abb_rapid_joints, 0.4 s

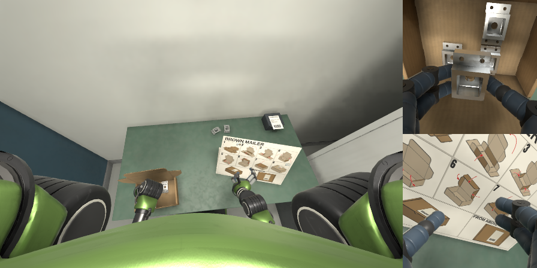R joints -17 -53 124 5 -34 72, 281 -237 179, 76 -38 -53, 2 -80 60, 62, tips 0 -40 145, 12 39 146, -12 39 147. L joints -8 -44 124 -38 -85 -65, 198 271 122, 16 -3 -99, -14 99 -5, 33, tips 0 25 144, 12 -25 146, -12 -25 146. Torso joints 819. Base. Head 0 62. Camera 93 1 986, 47 0 -88, 0 -100 0
T_ROB_R: MoveAbsJ [-17.2,-52.9,124.4,5.0,-34.1,71.6], vmax, fine, tool0;
T_ROB_R: g_MoveTo 61.5;
T_ROB_R: Set_thumb [0.0,-39.9,145.3];
T_ROB_R: Set_index [11.5,38.7,146.4];
T_ROB_R: Set_middle [-11.5,38.7,146.6];
T_ROB_L: MoveAbsJ [-8.4,-44.3,123.7,-37.9,-84.9,-64.9], vmax, fine, tool0;
T_ROB_L: g_MoveTo 33.4;
T_ROB_L: Set_thumb [0.0,25.1,144.0];
T_ROB_L: Set_index [11.5,-25.4,146.1];
T_ROB_L: Set_middle [-11.5,-25.5,146.1];
Set_torso [818.7];
Set_base [0.0,0.0,0.0];
Set_head [0.0,62.0];

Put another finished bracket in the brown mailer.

T_ROB_R: MoveAbsJ [-17.8,-52.9,124.4,4.4,-34.0,72.5], vmax, fine, tool0;
T_ROB_R: g_MoveTo 61.8;
T_ROB_R: Set_thumb [0.0,-40.3,145.3];
T_ROB_R: Set_index [11.5,38.6,146.3];
T_ROB_R: Set_middle [-11.5,38.8,146.6];
T_ROB_L: MoveAbsJ [6.9,-43.7,120.3,-42.2,-73.8,-72.7], vmax, fine, tool0;
T_ROB_L: g_MoveTo 18.8;
T_ROB_L: Set_thumb [0.0,-3.2,132.8];
T_ROB_L: Set_index [11.5,-0.6,136.2];
T_ROB_L: Set_middle [-11.5,-0.5,137.0];
